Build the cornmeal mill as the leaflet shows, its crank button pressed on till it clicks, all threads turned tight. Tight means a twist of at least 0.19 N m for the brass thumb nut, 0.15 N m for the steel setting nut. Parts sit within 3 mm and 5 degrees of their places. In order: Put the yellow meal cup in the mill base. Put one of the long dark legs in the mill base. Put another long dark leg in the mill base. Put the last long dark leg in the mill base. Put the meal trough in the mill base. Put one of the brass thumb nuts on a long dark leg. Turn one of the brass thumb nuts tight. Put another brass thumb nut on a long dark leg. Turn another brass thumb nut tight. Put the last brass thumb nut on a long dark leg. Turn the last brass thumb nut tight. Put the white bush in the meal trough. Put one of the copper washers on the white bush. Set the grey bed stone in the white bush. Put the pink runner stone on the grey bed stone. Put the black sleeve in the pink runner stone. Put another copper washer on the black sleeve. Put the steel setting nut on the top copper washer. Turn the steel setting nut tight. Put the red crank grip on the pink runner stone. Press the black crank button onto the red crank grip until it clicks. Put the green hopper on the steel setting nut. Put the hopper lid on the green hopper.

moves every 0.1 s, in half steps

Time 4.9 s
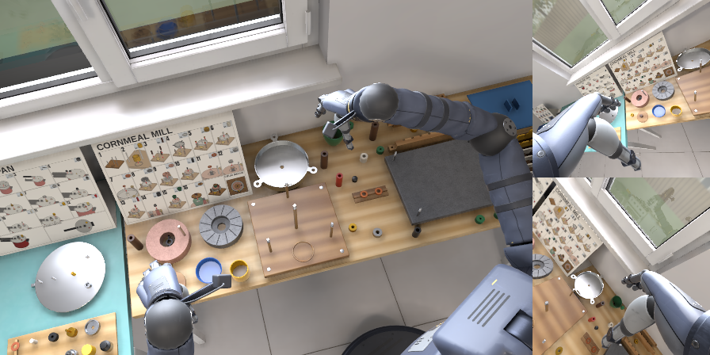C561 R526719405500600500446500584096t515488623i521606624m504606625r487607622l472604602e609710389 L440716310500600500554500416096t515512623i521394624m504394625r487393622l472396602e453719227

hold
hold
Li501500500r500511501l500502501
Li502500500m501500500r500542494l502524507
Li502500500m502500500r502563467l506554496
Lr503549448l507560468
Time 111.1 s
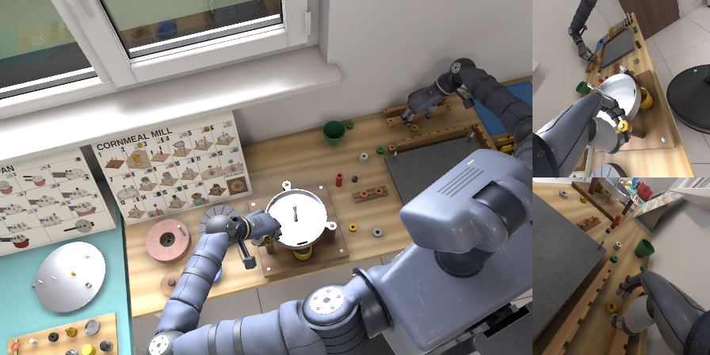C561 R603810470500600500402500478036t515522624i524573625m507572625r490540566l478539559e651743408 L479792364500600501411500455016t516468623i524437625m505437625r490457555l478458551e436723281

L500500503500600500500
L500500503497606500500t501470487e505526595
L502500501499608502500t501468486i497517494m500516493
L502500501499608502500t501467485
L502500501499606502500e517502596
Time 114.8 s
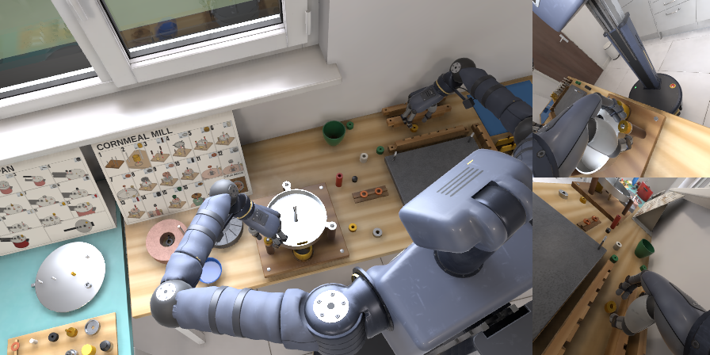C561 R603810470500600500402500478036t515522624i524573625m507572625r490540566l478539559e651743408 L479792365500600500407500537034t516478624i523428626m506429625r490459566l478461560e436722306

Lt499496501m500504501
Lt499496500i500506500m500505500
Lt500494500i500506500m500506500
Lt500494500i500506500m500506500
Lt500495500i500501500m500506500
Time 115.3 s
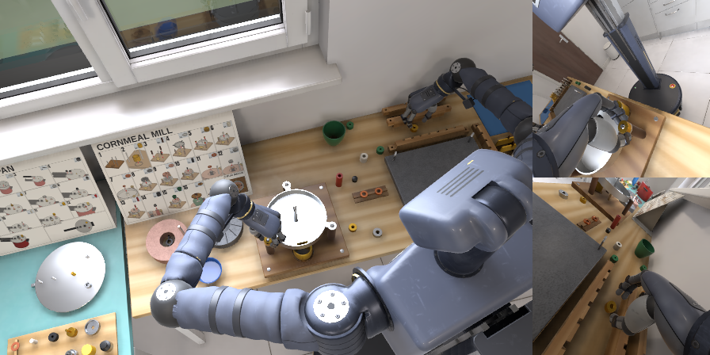C561 R603810470500600500402500478036t515522624i524573625m507572625r490540566l478539559e651743408 L479792365500600500407500537020t515471625i524436626m506436626r490459566l478461560e436722306

L500500500t500499499i500503499m500502499
Lt501483494i499510497m500508496r500500499l501500499
Lt503469487i498517494m499515493r500500497l501500497
Lt504464483i497520492m499518491
L500498500500502500500r500500497l501500497
L500498500500512500500t506465483i496520492m500518491r500500497l501499497
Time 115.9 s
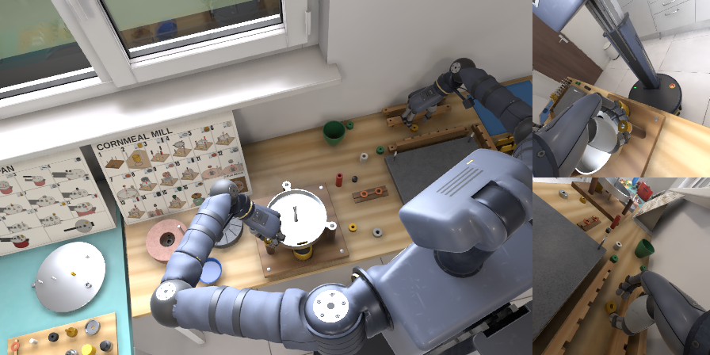C561 R603811470500600500402500478036t515522624i524573625m507572625r490540566l478539559e651743408 L479793365500600500407500538015t514468624i525438625m505438625r490459563l479461557e436722306

L500498500500526500500t505468486i496518493m500516492
L500498500500538500500t504472488i496516494m500514493r500500497l500500498
L498498499500548500500t503468486i496518493m500516493l500500498e509496539
L500500500500552500500t503464483i496521492m499517492r499499497l500500498
L497500500499552502500t502461480i496523491m499519491l500499498
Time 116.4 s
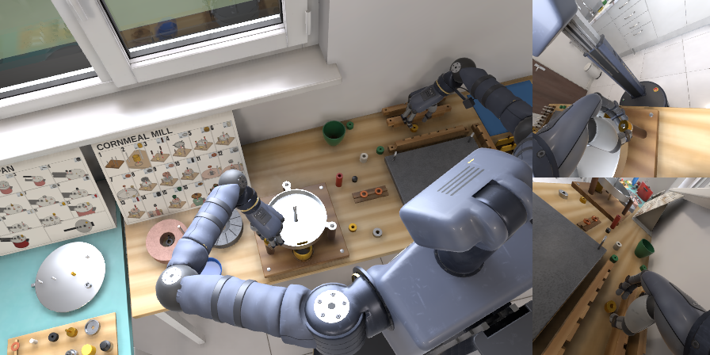C561 R603810470500600500402500478036t515522624i524573625m507572625r490540566l478539559e651743408 L479793365501600500427500568015t520468624i523437626m505439625r490459558l479460553e438722315

L497500500499552502500i497524490
L497500500500550500500t498463480i498525489r500499498l500499499
L497500500500550500500i497526489m502516491l500499499
L498498499500550503500t494465481r500499499e511492533
L500498500500544503500t493467482i500528488m503517490r500499499l500499500
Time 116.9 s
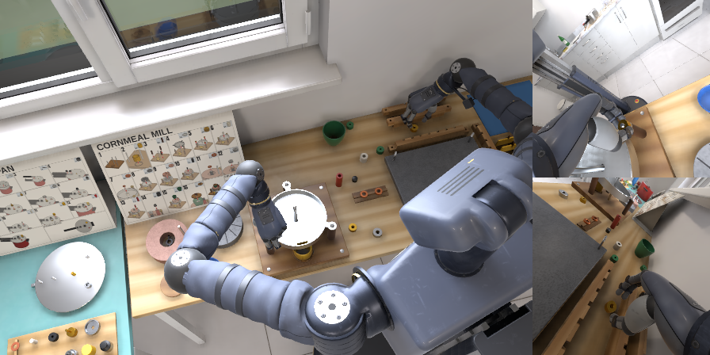C561 R603811470500600500402500478036t515522624i524573625m507572625r490540566l478539559e651743408 L479793366501600500467500594011t525464623i516434626m502442624r490458556l478459551e442722324

L497498500500534503500t489467482i503530487m503515491
L497498500502518501500
Lt486468483
Lt484468482i496527488
hold
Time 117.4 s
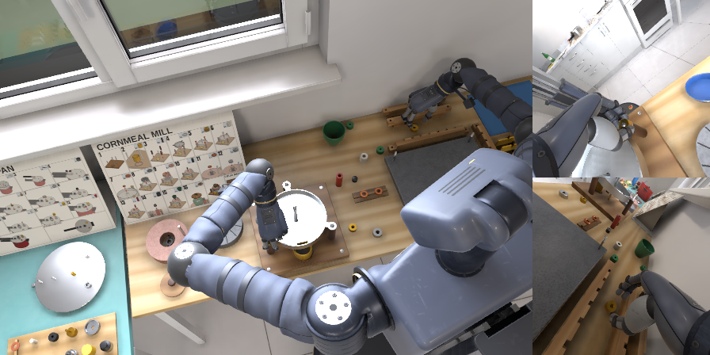C561 R603811470500600500402500478036t515522624i524573625m507572625r490540566l478539559e651743408 L480793366501600500482500598009t527464622i529437625m504442624r490457556l478458551e443722326

L493498500500502503500t484467482i492523491
L494498498500510503500i489516494m502516491
L494498498500516503500
L494498495500524503500i490522491
L494498495500530503500i490525489
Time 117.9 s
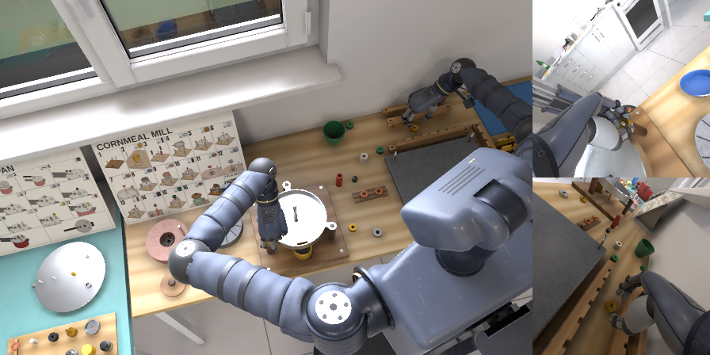C561 R603811470500600500402500478036t515522624i524573625m507572625r490540566l478539559e651743408 L480793366502600500492500600009t527462622i530436626m504441624r490457556l478458551e443722327

L492498497499528504500e504480518
L492498497499522504500e501468516
Le502478511
Lt512470484i490525490m498516491
Lt514479489i492525490m497515492
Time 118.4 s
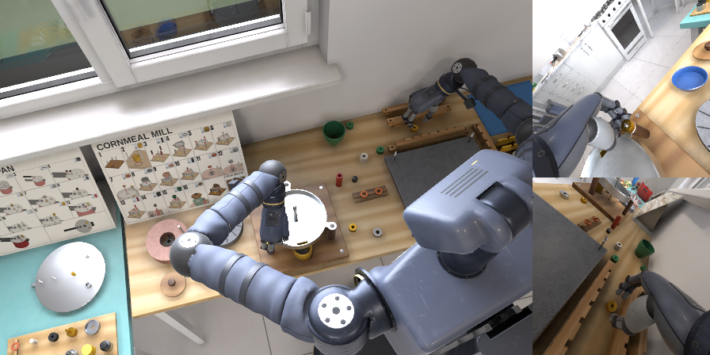C561 R603810470499600500402500478036t515522624i524573625m507572625r490540566l478539559e651743408 L481793364501600499508501600000t505449616i527439625m508445623r490457556l478458551e444718331

Lt514479490
Lt513482491i494521492
Lt512492497i497514494m503512493r500501502l500501501
Lt509512505i500499498m504499498r500502506l501501502
R500502503 Lt507528508i500489500m503488500r500503507l501502507
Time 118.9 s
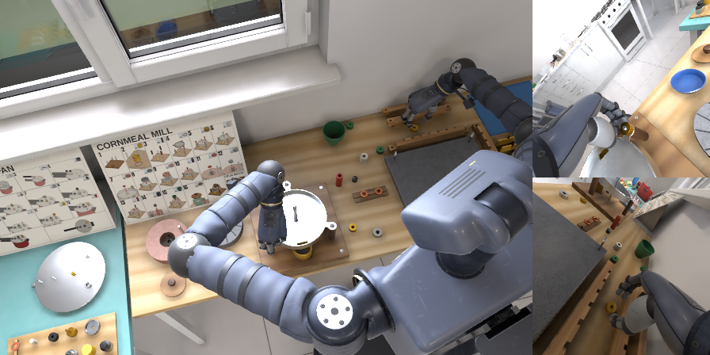C561 R603810470500600500402500478036t515522624i524573625m507572625r490540566l478539559e651743408 L480792364500600499508501600000t505447616i524440625m505441625r490459558l478459552e444718330

Lt507532509i500488500m501487501r500501507l500501505
Lt509537509i500489500m501491501
R496502502 Lt513533506i500496500r500500502l500500502
Lt508511501r500500502
L501500498502496501500t502497500
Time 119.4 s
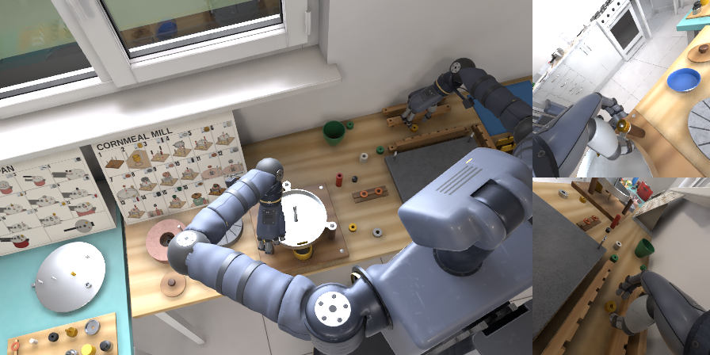C561 R603811471500600500402500478036t515522624i524573625m507572625r490540566l478539559e651743408 L479793366500600499508501600043t517487625i524428625m506429625r490460565l478460558e444718331

L502498497502476501500t499492500i500501500l501500501
L500500497500452500500t498493500
L497502498500428497500l500501501
L497500498501412498500e480504453
L500498497500406500500
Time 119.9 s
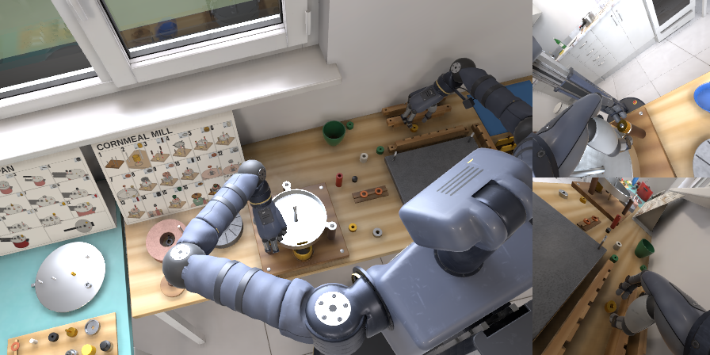C561 R603811470500600500402500478036t515522624i524573625m507572625r490540566l478539559e651743408 L478793365500600500458500591034t515478625i524429625m506429625r490460566l478461560e441719323

L500498497500406500500
L501500498501406498500
L501500498501408498500e481496424
L500500497500420500500
L501498498500438500500
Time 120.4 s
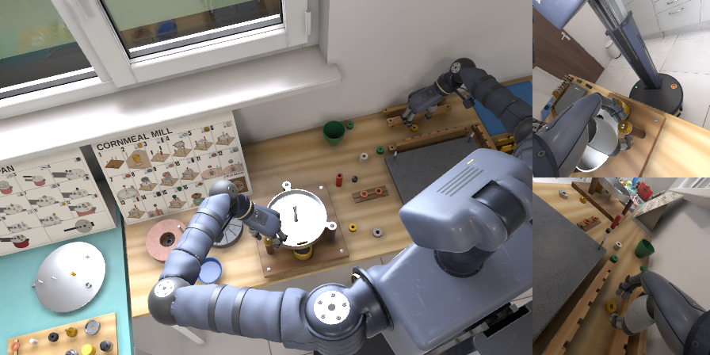C561 R603810470500600500402500478036t515522624i524573625m507572625r490540566l478539559e651743408 L478793365500600499404500528034t515478625i524429625m506429625r490460566l478461560e436719305

L501500498503466500500
L500500500503490500500
hold
Lt500495500i500504500m500504500
Lm500505500
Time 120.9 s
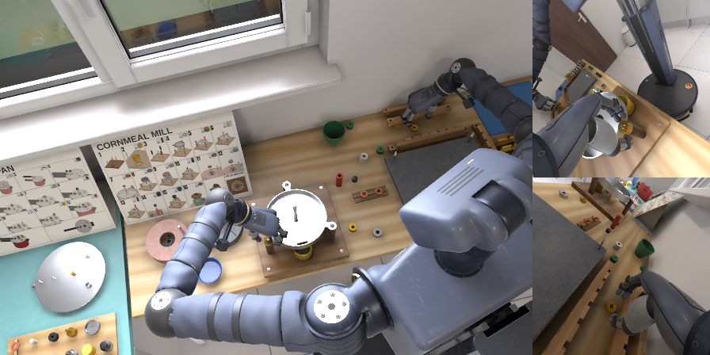C561 R603811470500600500402500478036t515522624i524573625m507572625r490540566l478539559e651743408 L479792365500600500401500513032t515477625i524430625m506430625r490460566l478461560e435719301

Lt500495500i500505500m500505500
Lt500495500i500505500m500505500
Lt500495500i500505500m500505500
Lt500495500i500505500m500505500
Lt500492498i499503499m500504498r500500499
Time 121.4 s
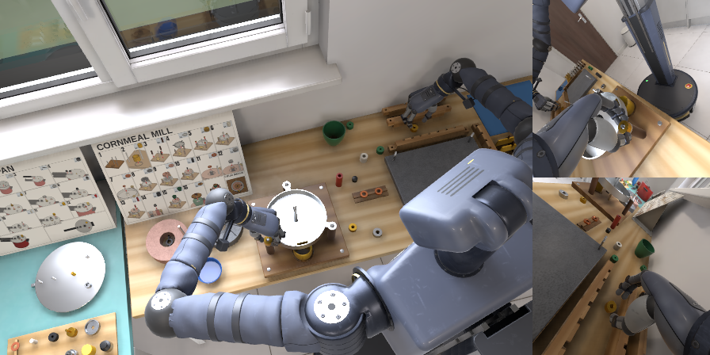C561 R603810470500600500402500478036t515522624i524573625m507572625r490540566l478539559e651743408 L479792365500600500401500514019t515471625i524436626m507436626r490460566l478461560e435719301

Lt502476491i498510496m499511495r500500497l501499498
Lt504463482i497518493m499518491
Lt505460479i497520492m499520490r500500497l501499497
L500498500500502500500i497521492m499522489r500500497
L501498498500512500500r500500497l500500498
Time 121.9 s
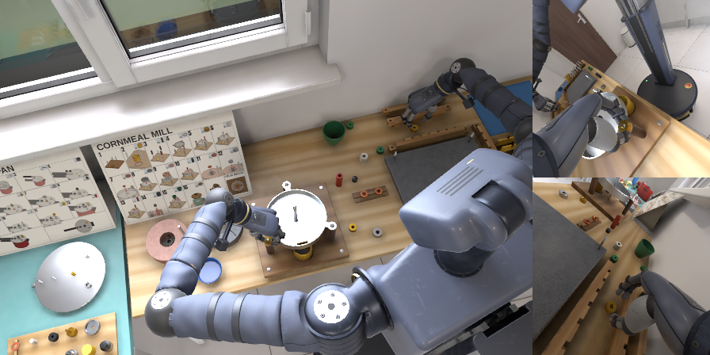C561 R603811470500600500402500478036t515522624i524573625m507572625r490540566l478539559e651743408 L479793365500600500401500515016t516468624i524437625m510436625r490460562l479460556e435719301

L501500498500526500500r500500497l500500498
L500500497499540502500t504460479r500500497l500500498
L498500496499548502500e507498545
L498500496499552502500r500499497l500499498
L496500495499552502500
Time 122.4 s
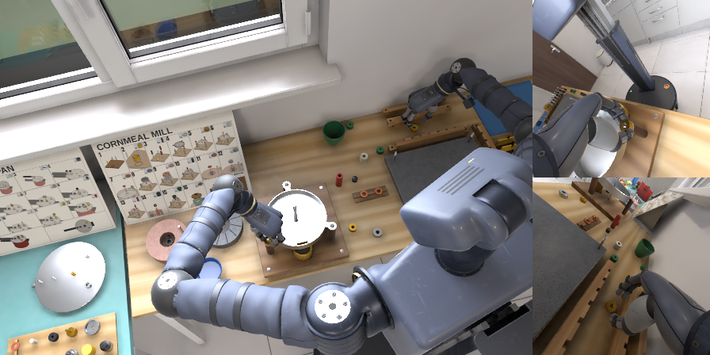C561 R603811471500600500402500478036t515522624i524573625m507572625r490540566l478539559e651743408 L479793366500600501415500552015t524468624i524436625m509439625r490459558l478459553e437720310

L495498494499554502500t496461479i496522491m496519490l500499498
L492498494499554502500
L492498497499554502500t492461480m499517491r499499499l500499499e513494544
L496498499499552502500t492463480i499524490m502515491e512492541
L497498498499544502500t490465481r500498499
